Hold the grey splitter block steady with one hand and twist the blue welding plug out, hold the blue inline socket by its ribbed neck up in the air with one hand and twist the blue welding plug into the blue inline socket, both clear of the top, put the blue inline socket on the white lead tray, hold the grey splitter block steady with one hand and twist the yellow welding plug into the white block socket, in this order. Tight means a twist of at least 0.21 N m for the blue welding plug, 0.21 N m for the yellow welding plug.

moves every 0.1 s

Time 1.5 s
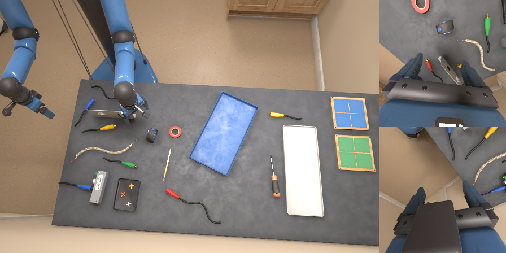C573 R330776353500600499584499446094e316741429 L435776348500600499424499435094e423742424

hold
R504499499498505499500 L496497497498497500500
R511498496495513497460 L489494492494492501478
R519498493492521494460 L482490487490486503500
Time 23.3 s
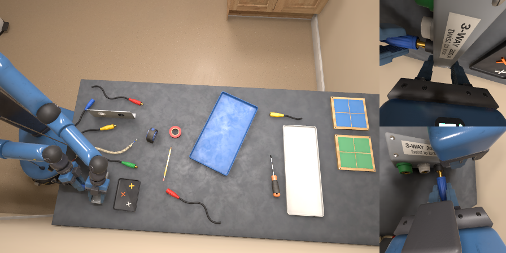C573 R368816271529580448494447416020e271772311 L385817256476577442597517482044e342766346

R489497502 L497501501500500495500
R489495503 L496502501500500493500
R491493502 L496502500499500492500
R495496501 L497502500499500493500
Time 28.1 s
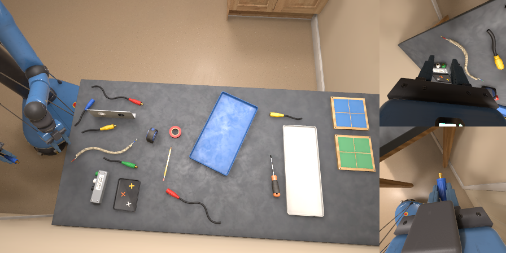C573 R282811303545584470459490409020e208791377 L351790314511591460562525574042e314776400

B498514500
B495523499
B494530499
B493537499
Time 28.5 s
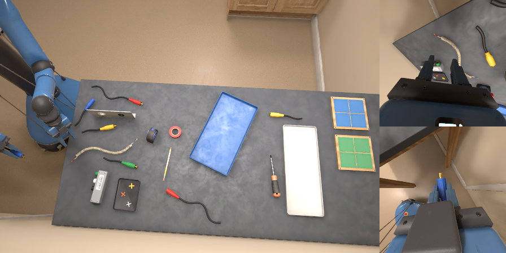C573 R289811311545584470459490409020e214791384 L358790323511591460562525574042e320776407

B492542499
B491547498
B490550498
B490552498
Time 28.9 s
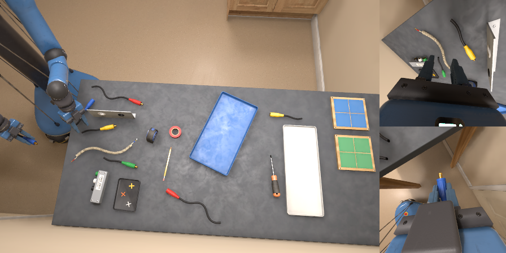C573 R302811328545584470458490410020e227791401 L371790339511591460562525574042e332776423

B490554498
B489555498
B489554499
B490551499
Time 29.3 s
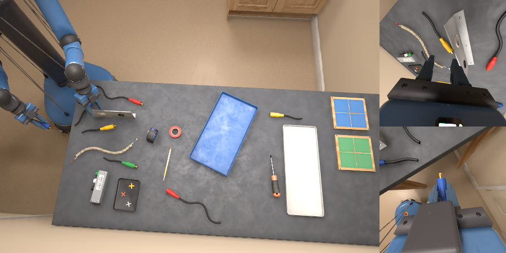C573 R316811348545584470458490410020e241791421 L386790359510591460563525574042e347776443

B491548498
B491544498
B492539499
B494534499
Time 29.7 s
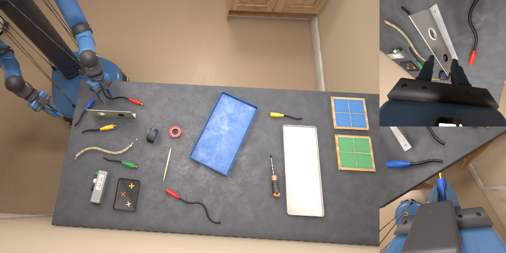C573 R328811363545584469457490410020e254791437 L397790374510591460563525573042e360776458

B495527499
B496519499
B498511500
hold
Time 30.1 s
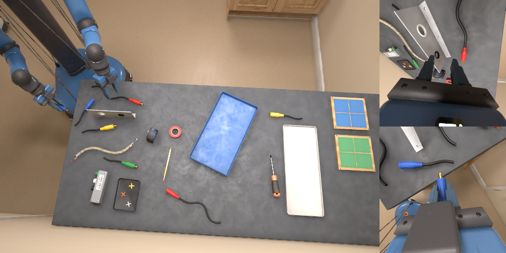C573 R332811369544584469457490410020e260791444 L402790379510591460563525573042e366776465

hold
hold
hold
hold
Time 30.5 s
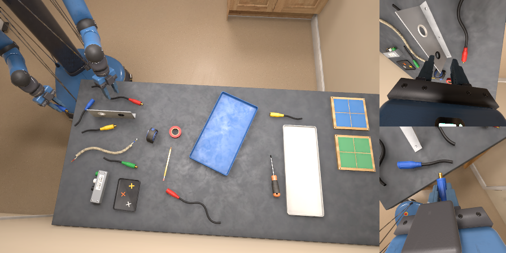C573 R332811368545584470457490410020e259791444 L401790379510591460563525573042e366776465

hold
hold
hold
L498500500500499500500
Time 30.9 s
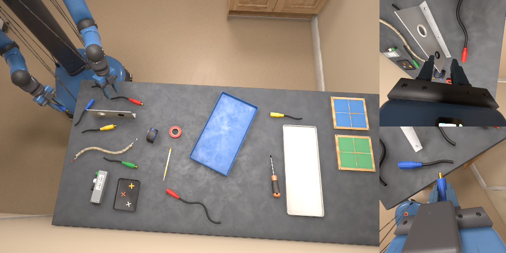C573 R332811369545584470457490410020e260791444 L401790379510591460563525573042e366776465

L492504500499493503500
L484509501498486506500
L474513501498479509500
L467516501497473512500
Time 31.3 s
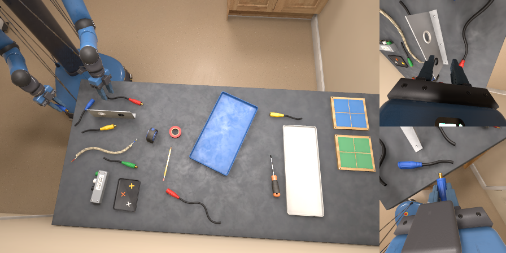C573 R332811369545584469457490410020e260791444 L393795379510591460539533586042e362778468

L464518500497469514500
L463520500497468514500
L463520500497468514500
L464519499498467514500
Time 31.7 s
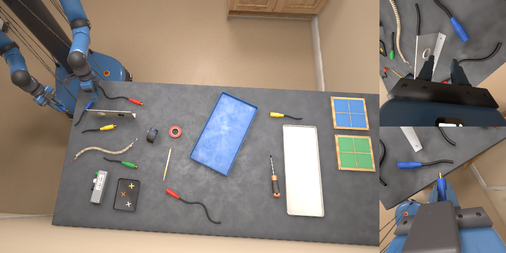C573 R332811369545584469457490410020e260791444 L376804379510592462486539591042e354782472

L465518497500466514500
L466515496502467514500
L471506494507468512500
L477498491512470511500
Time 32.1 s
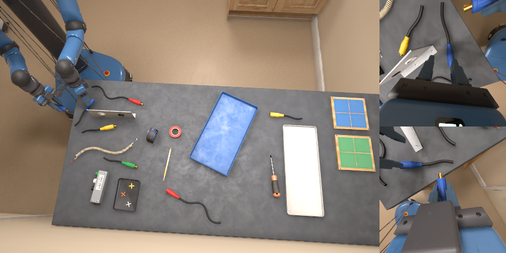C573 R332811369545584469457490410020e260791444 L362808377509596474437526573042e349781469

L483496489514473509500
L489499490515478506500
L494509493511486503500
L498518497506493502500
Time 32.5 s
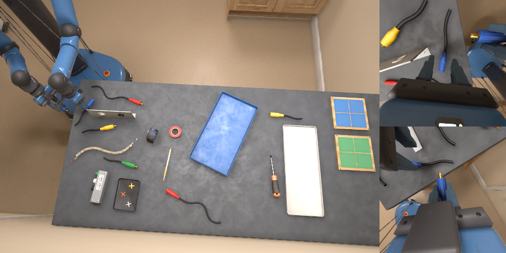C573 R332811368545584470457490410020e260791444 L358811373506600495417508555042e348771454

L499514500502497501500
L500504500500499500500
hold
hold
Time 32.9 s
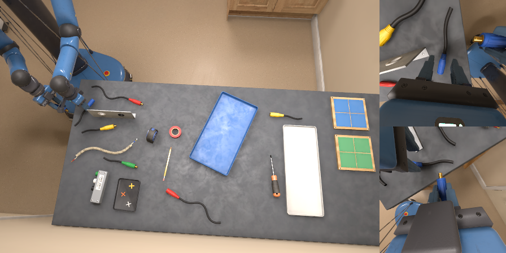C573 R332811369545584469457490410020e260791444 L358813373506600496416507554042e348770453

L500505499500500500486
L500510499
L500514500
L500515500
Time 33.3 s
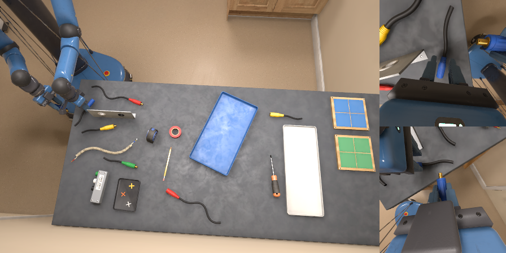C573 R332811369545584470457490410020e260791444 L358818373506600497416507554028e348770454

L500514500
L500510500499500500500
L500507500
L500504500
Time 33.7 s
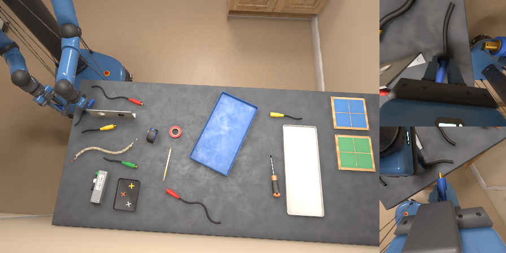C573 R332811369545584469457490410020e260791444 L358823373506600496416507554028e348771455

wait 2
L500500500500500500472
hold
L500500500
hold
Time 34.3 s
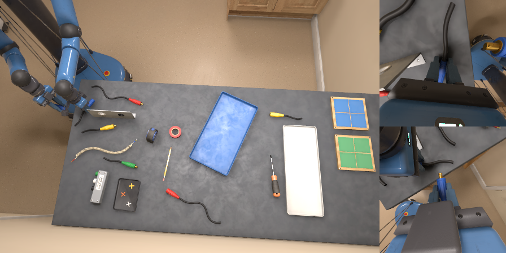C573 R332811369545584469457490410020e260791444 L358823373506600496416507553018e348771455

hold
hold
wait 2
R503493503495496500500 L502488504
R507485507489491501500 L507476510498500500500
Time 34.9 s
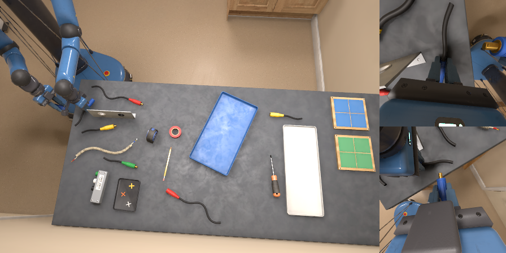C573 R333810369545583468460487409020e259791445 L358821373506600496416507554017e348772455

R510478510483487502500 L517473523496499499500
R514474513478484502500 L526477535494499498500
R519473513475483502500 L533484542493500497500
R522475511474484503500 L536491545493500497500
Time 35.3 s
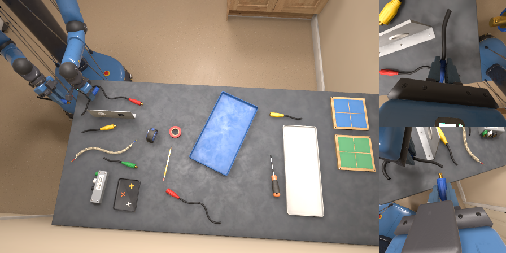C573 R339799374551573454482457412020e254791448 L369811387509599487416514552017e351780469

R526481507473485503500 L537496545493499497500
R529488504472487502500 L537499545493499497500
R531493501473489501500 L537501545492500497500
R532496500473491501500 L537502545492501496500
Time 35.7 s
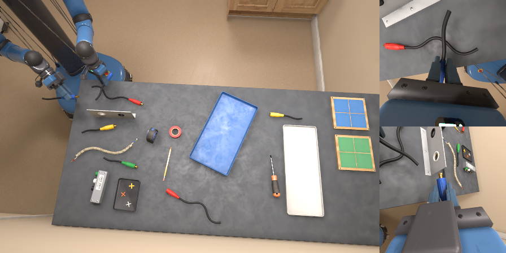C573 R352793376559552439500424435020e251791447 L386810407512596475416524549017e352788489

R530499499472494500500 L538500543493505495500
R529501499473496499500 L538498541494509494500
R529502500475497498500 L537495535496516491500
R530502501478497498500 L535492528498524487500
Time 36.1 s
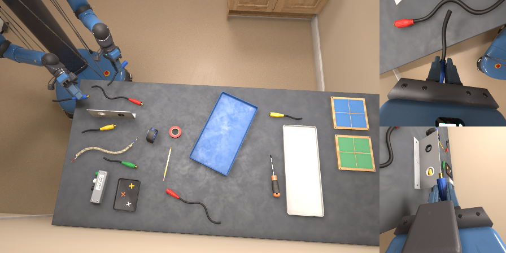C573 R365793375564524427504404472020e253791445 L403809425516592463427536558017e350791503

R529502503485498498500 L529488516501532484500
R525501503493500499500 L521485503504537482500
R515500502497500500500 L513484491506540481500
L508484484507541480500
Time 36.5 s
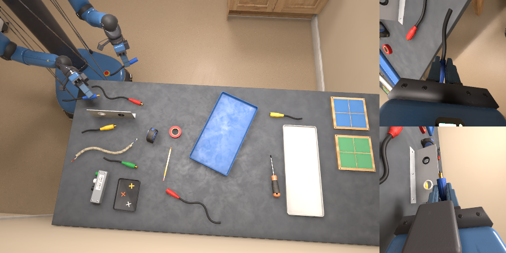C573 R376794376565512425503401487020e261791442 L413803427518589457480546587017e353790502

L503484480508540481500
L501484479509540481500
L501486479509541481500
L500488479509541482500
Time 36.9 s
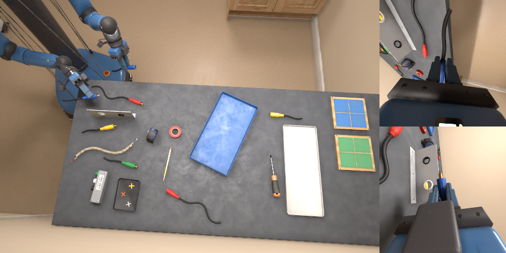C573 R376794376566512425503401487020e260791442 L414797418517589457547530583017e360788493

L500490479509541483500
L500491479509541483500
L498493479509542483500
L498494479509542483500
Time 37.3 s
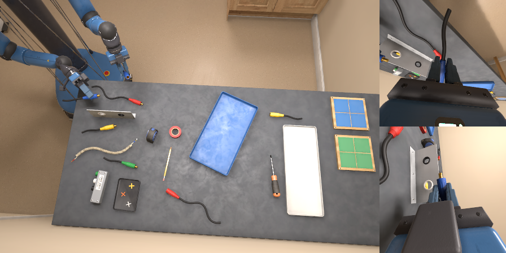C573 R376794376566512425503401487020e260791442 L413793408514591460593502538017e365785484

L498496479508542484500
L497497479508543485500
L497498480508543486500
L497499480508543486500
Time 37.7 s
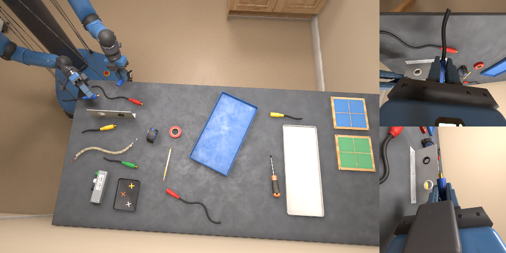C573 R376794376566512425503401487020e260791442 L412792399510593464594479472017e368780476

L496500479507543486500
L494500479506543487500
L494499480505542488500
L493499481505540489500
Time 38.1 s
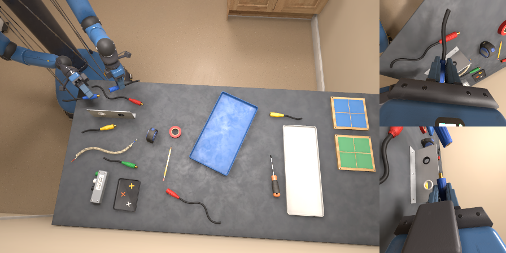C573 R376794376566512425503401487020e260791442 L410792389506595468551469419017e370776468

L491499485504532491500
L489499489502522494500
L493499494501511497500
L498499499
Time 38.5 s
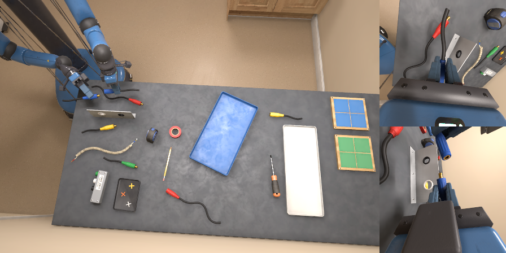C573 R376794376566512425503401487020e260791442 L406792384504595470516470406017e370773464

hold
hold
hold
hold
R502491503499502505500
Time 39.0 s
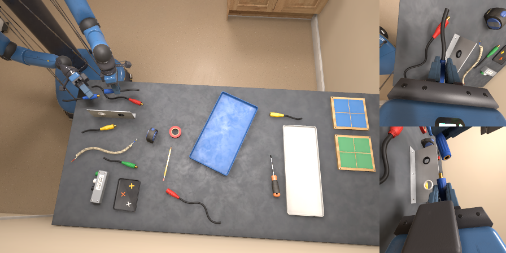C573 R376794376566512425503401487020e260791442 L406792384504595470516470406017e370773464

R505482506498503511500
R509482509499503512500
R512487508499502509500
R510493504499501505500
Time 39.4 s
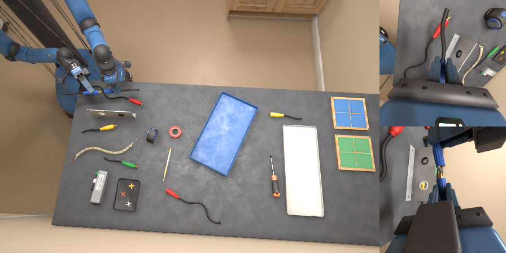C573 R379787379560520423518402488020e267791440 L406792384504595470516470406017e370773464

R505498501
R502500500
R502500500
R503500501
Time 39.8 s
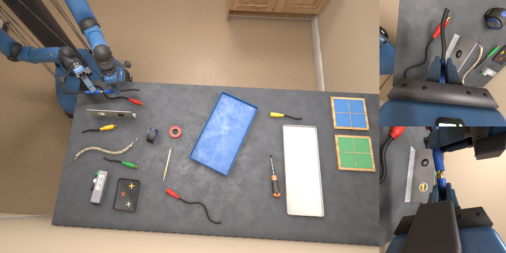C573 R381787380559521422519403488020e270791440 L406792384504595470516470406017e370773464

R503500501
R503500501
R503500501
hold
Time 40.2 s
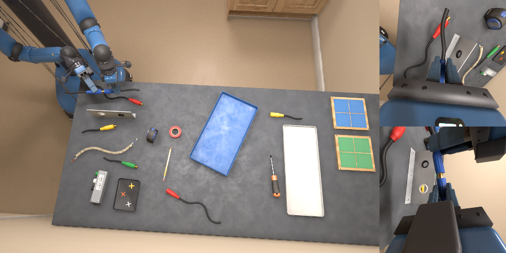C573 R383787380559521422519403489020e271791440 L407792384504595470516470406017e370773464

hold
hold
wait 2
R503500501500498499500
R506501501
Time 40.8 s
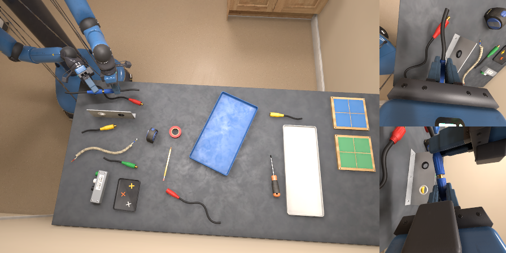C573 R384787380561520423519402489020e271791440 L406792384504595470516470406017e370773464

R506500501500498501500
R505500502500499503500
R502500502499502502500
R500500502499504500500
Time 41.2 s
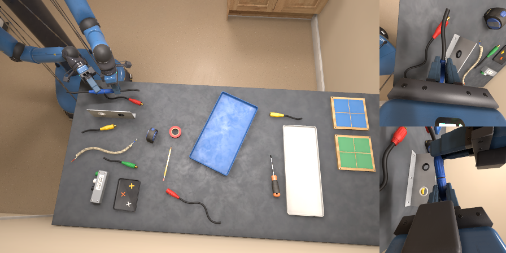C573 R385787380559521422521403489020e273791439 L407792384504595470515470406017e370773464

R500500501500502498500
R500500500500500496500
R500500500500499498500
R500499500500498500500
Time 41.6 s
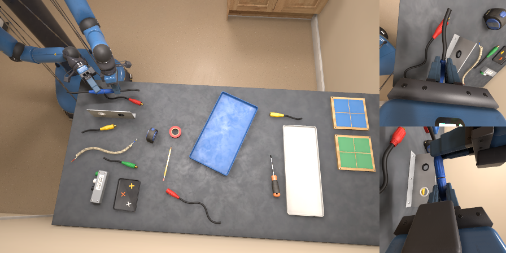C573 R385788380560520422518402489020e273791440 L407792384504595470516470406016e370773464

hold
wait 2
R502499501
R502499500501500500500 L499500500499501500500
R501499500506501501500 L499500500496500500500
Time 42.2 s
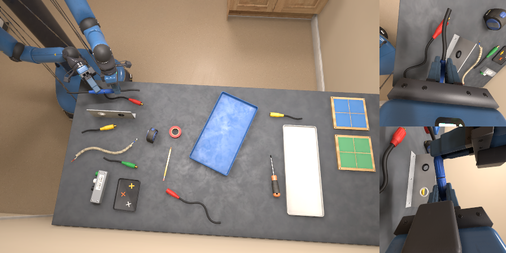C573 R385788380560520422518402489020e273791439 L407792384504595470516469406017e370773464

R501499501511502502500 L498500500493499499500
R501500500517503503500 L499499500489498498500
R501500500522504503500 L499499500485498498500
R501501501524505503500 L499499500484498498500
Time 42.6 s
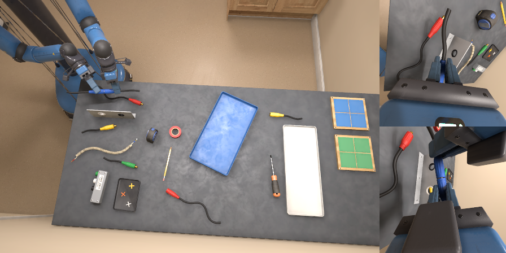C573 R385788380555542428522409464020e279790438 L407792384507589455518454413017e367779471

R501501501524505502500 L499500500484498498500
R501501501523505502500 L499499499484498498500
R502500501523504503500 L498499499484498498500
R502500501524504503500 L498499500484498498500
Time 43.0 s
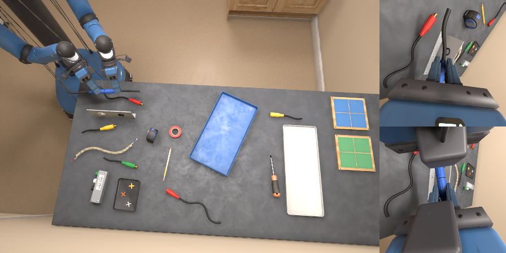C573 R385788381548568445522430432020e290787433 L407792384512575435520434428016e362785482

R502500501524504502500 L498499500484498498500
R502500502524505502500 L498499500484498498500
R502500502524505502500 L498499500484498498500
R502500502524504502500 L498498500485498497500
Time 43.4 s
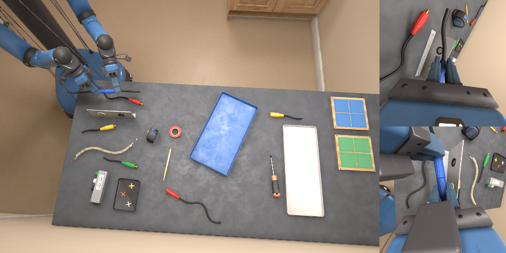C573 R386789381541586471519461410020e300781425 L407792384518556419521417448016e356789493

R502500501523504502500 L497498500485498497500
R501499501520504502500 L497498500486499498500
R501499502516503501500 L497498500489499499500
R502500502511503501500 L498499501492500499500
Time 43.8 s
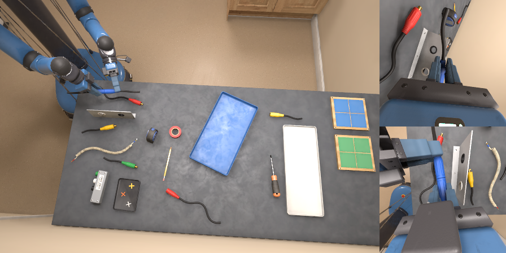C573 R385789381537593495515489402020e305777417 L407792383523540411520409465017e351790500

R502500501508502500500 L498499501494500499500
R502499501509502500500 L497498500493500499500
R501499501510503501500 L497498500492500499500
R501499501507502500500
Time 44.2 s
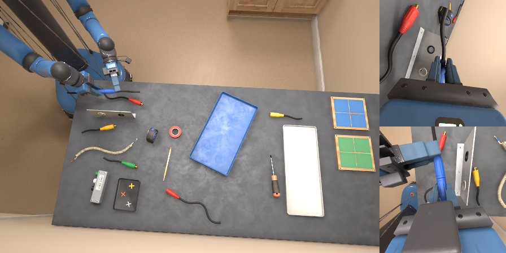C573 R386789382535594505512501401020e307775414 L407792383524532408519406473016e350791502

L497499500
hold
hold
L498499500499500500524
hold
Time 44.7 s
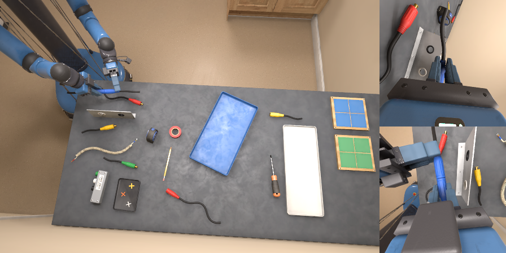C573 R385789382535593507512503401020e307775414 L407792383524531408519406474016e350791503

hold
hold
hold
hold
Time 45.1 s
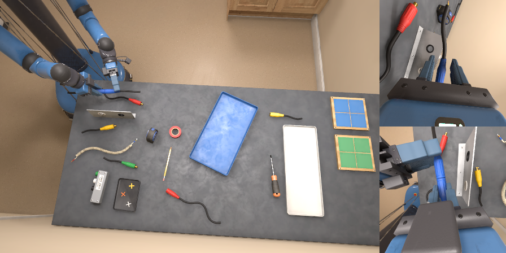C573 R386789382536593507512503401020e307775414 L407792383524530408519405474040e349791503

L498498508
L494494521502500500500
L491494525508501499500
R500499501 L492498519518502497500
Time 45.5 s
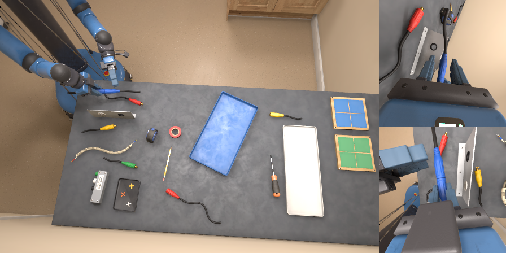C573 R386789382536593507512503401020e307775414 L404790392523538411518408465040e347791507

R501497496500503499500 L494502513526502495500
R502493487498510498500 L495504511530503494500
R502489476497518497500 L495505512531505494500
R501487468497524495500 L494503514531506494500
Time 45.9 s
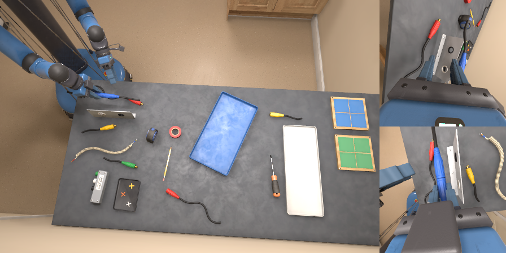C573 R387786374539592497491501400020e307774413 L402792397524571434506431428040e352790498

R497492463497529495500 L494501515527506495500
R493501461498531497500 L495500512521506497500
R491507465500528498500 L497500508514504498500
R492508472500522498500 L499500503507502499500
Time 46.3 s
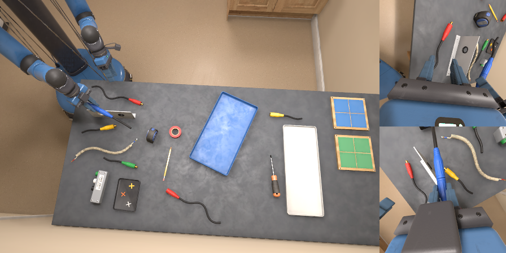C573 R384786358538590479450500413020e306774411 L400792402524585453498452412040e356788488

R494507482500514499500
hold
R499499500499501500500
hold
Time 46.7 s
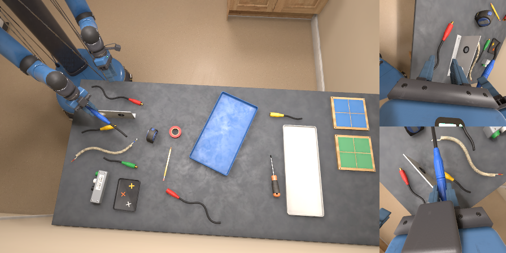C573 R382788355536590475443500418020e305774410 L400792402524586454497453412040e356787487

hold
hold
hold
B502506500
B505516499
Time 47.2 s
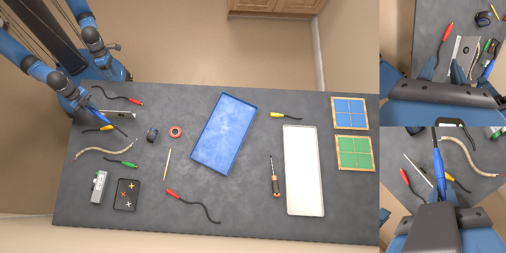C573 R383788355536590475443500418020e306774411 L401792402524586454497453412040e357787488

B508526498
R504500502 L504501503 B511536498
B513545498
B515552497
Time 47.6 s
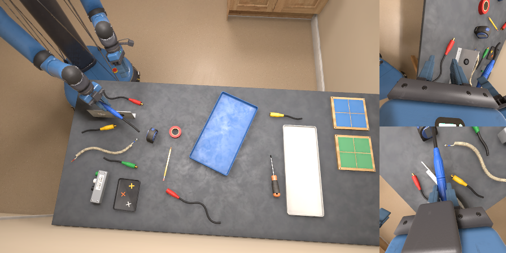C573 R400788362536590475442500418020e320774417 L418792409524586454496453412040e372787494

B517556497
B519560496
B519561496
B518560497
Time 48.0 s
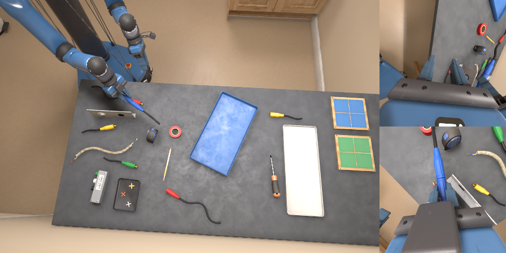C573 R424788372535590474441500419020e344774428 L443792419523586454496453412040e397787504

B517557497
B516553497
B514547497
B512539498
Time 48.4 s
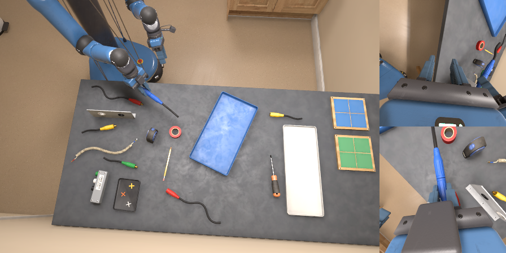C573 R445788381535590474441500420020e367774438 L464792427522586453495453412040e420787513

B509530498
B506519499
B503509499
hold
